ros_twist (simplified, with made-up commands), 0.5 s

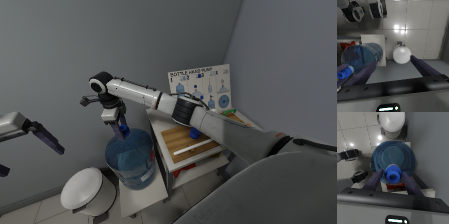R 561 -24 72, 0 0 -100, 92 -39 0, 71. L 504 248 155, 0 0 -100, 0 100 0, 128. Base. Head -30 41. Camera 143 -42 508, 65 -37 -66, -50 -87 0

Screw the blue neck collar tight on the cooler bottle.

right_twist: {linear: {x: 0.001, y: -0.001, z: -0.001}, angular: {x: 0.00, y: 0.00, z: 1.82}}
right_gripper: {position: 0.071}
left_twist: {linear: {x: 0.000, y: 0.000, z: 0.000}, angular: {x: 0.00, y: 0.00, z: 0.00}}
left_gripper: {position: 0.128}
cmd_vel: {linear: {x: 0.000, y: 0.000}, angular: {z: 0.000}}
head: {pan: 0.00, tilt: 0.00}
